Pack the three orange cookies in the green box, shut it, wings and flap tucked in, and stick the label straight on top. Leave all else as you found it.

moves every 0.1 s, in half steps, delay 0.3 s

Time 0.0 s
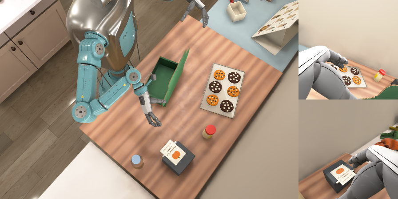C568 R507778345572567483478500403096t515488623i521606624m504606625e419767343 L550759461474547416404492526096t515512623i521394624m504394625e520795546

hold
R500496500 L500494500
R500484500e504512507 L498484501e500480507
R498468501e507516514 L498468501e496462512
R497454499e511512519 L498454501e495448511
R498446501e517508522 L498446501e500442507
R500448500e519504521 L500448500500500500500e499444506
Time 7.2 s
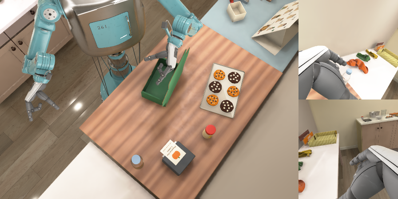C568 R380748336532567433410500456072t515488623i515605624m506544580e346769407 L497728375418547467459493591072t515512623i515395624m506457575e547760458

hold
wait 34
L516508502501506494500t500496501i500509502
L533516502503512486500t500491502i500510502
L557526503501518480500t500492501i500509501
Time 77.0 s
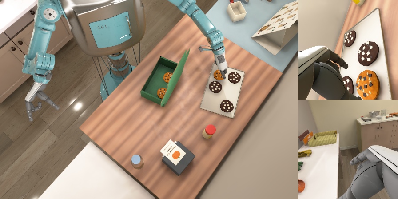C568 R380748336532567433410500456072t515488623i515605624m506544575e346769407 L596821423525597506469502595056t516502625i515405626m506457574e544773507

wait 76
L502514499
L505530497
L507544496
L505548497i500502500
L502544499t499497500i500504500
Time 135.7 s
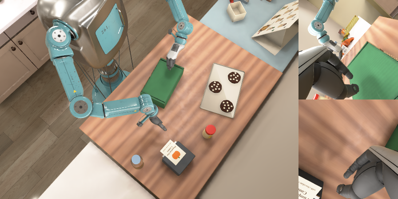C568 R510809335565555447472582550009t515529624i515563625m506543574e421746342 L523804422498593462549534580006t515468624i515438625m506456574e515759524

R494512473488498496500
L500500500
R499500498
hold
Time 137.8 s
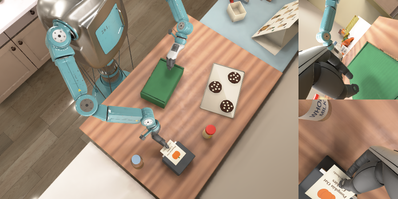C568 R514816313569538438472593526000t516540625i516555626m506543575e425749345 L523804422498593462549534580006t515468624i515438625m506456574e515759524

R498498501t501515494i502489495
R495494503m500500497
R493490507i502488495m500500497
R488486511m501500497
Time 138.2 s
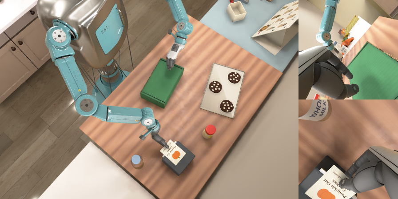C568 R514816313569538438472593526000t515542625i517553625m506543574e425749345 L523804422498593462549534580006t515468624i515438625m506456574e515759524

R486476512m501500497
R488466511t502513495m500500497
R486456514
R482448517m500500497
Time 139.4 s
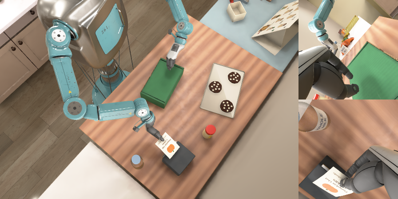C568 R507800319569538438472593526000t515543624i517553625m506544564e416742339 L523804422498593462549534580006t515468624i515438625m506456574e515759524

R498500526t502510497i501491497
R497500553501496502500t502509497i501492497
R497500574503494501500i501493497
R496500592504494499500i501493497
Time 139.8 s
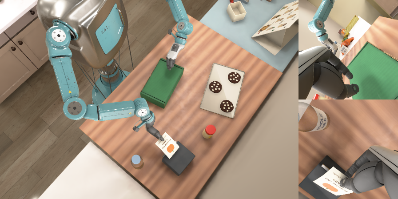C568 R507800319569538438472593526000t515543624i517553625m506545563e416742339 L523804422498593462549534580006t515468624i515438625m506456574e515759524

R495500600504494499500t502508497
R495498604506492501500i501493498
R495500604506492501500
R495500604504494499500
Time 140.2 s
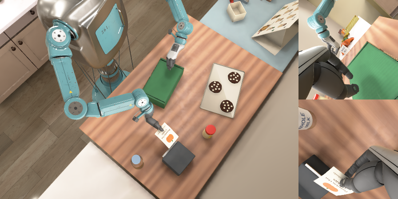C568 R507800334570539441471592526000t515543624i516554625m506545563e416744339 L523804422498593462549534580006t515468624i515438625m506456574e515759524

R495500604504494499500
R497500603504492499500
R495500604506492501500
R495500604506492501500
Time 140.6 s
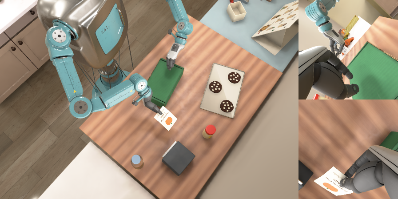C568 R505800356573541446470591528000t515543624i516554625m506545562e420747342 L523804422498593462549534580006t515468624i515438625m506456574e515759524

R495500604506492501500
R495500604504494499500
R495498604504494499500
R495502600506492501500
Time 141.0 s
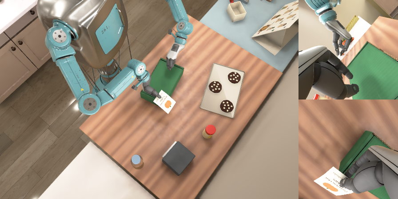C568 R505800375576543450468590529000t515543624i516553625m506545562e428752348 L523804422498593462549534580006t515468624i515438625m506456574e515759524

R496504592
R497510572503496501500
R499516549502496499500
R499514524
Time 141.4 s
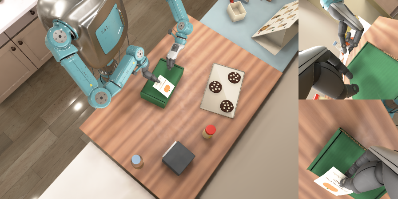C568 R503800400578545457466589531000t515543624i516553625m506545562e437757358 L523804422498593462549534580006t515468624i515438625m506456574e515759524

hold
hold
hold
R503504498502498503500t503509497i501492497 L497502485
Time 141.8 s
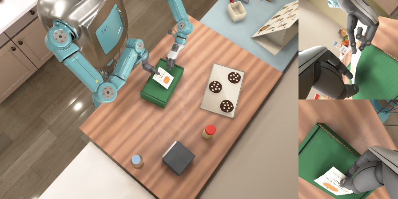C568 R503803411579545459466589531000t515543624i516553625m506545562e442761365 L523804422498593462549534580006t515468624i515438625m506456574e515759524

R505510497504498507500t503514495i502487495m500500501 L496504469
R503518498505498511500t504515494i503486494 L494506456
R500522500506498513500 L493510450
R497526502507500514500t503515494 L489514447
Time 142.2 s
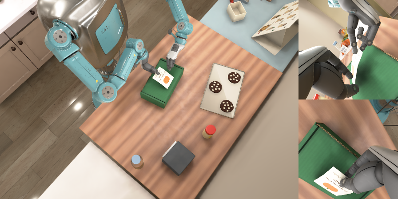C568 R503803411579546460465588531000t515543624i516553625m506545562e442761365 L523804421498593462549534580006t515468624i515438625m506456574e515759523

R494528502509500513500 L488516446e498502446
R493530504509500513500 L488516446
R492526503506500513500 L488518450
R495516503 L491524465
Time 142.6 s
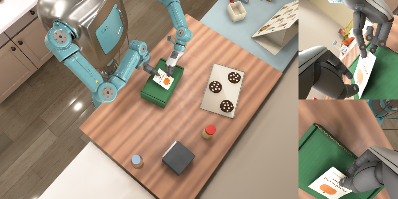C568 R503807411576553462458584534000t517543624i518553625m506545563e442761365 L521806412498593462549534580006t515468624i515438625m506456574e514761513

R498506501502500503500 L495528482
R500502500 L499524496
R500500500500500500500t502511496i500489496m500500499 L501518502
R500498500t501504499i500496499m500500499 L499512503
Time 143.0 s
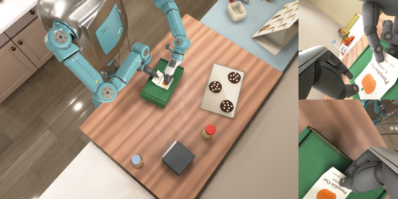C568 R502813412571562465451578538000t517543624i519553625m506545563e441763366 L519810401498593462550534580006t515468624i515438625m506456574e512762503

R500494500t500499500i500501500m500500501 Lt500502501
R501492502t500499500i501501500m500500501
R501492502t500498500i500502500 Lt501503502
Rt500497500i500502500 Lt501504502
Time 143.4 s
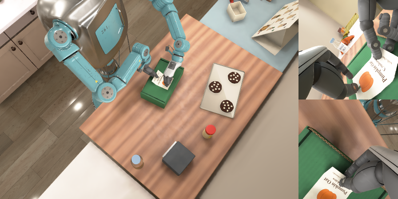C568 R502814412570562465451578539000t517543624i518553625m506545563e441763366 L519813400498592462549534580004t515466623i515438625m506456574e511763502

R498494501t500493500i500505499m500499501 Lt501505502
Rt499492500i498506499m500499505
R497498502i498506499m500500506 Lt501506501
Ri497504499m500500506
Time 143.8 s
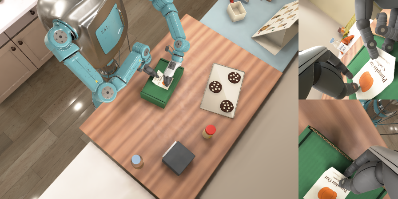C568 R502812412570562465451578539000t517541624i518556626m506545564e441762365 L519813400498593462549534580003t515465624i515438625m506456574e511763502

R496498505m500499505 Lt500507502
Ri497501499m500499504 Lt500507502
R496498508m500499503 Lt500508502
Ri498500500
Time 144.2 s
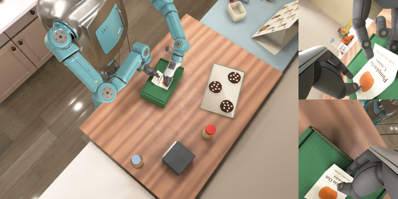C568 R502812411570562465451578539006t516533624i517564625m506545569e441762365 L519813400498593462549534580003t516465624i515438625m506456574e511763502

R496500508i498499500
Lt499509501
R496498505i498499500
R494498506i499499500
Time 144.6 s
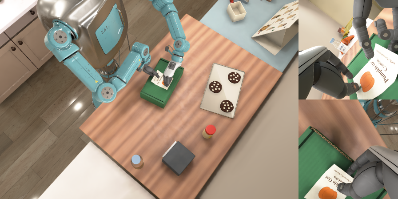C568 R502812412570562465451578538006t516533624i515565625m507543574e441762365 L518813400498593462549534580004t516466624i515438625m506456574e511763502

Ri499498500 Lt499509502
Ri500498500
Ri500498500 Lt499510502
Ri500498500
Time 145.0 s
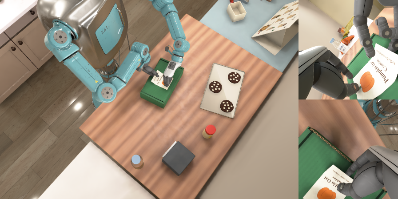C568 R501812413570562465451578539006t516533624i515564625m507543574e441762365 L518813400498592462549534580004t516466624i515438625m506456574e511763502

L502512503t499510502
hold
hold
hold
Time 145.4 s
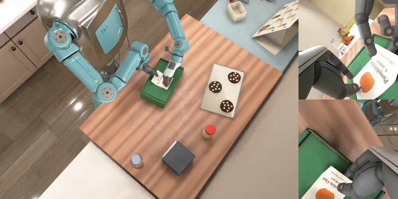C568 R500812413570562465451578539005t516533624i515562625m507543574e441762365 L518813400498592462549534580005t515467624i515438625m506456574e511763502

Lt499511503
R502502499
hold
hold
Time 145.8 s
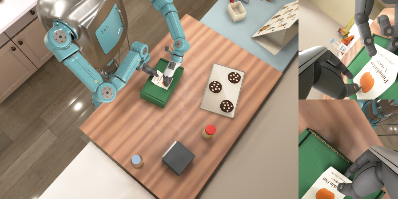C568 R500812413570562465451578539004t516533624i515561625m507543574e441762365 L518813400498592462549534580005t515467624i515438625m506456574e511763502

hold
R498500501 Lt499512501
R495500503
R489500505
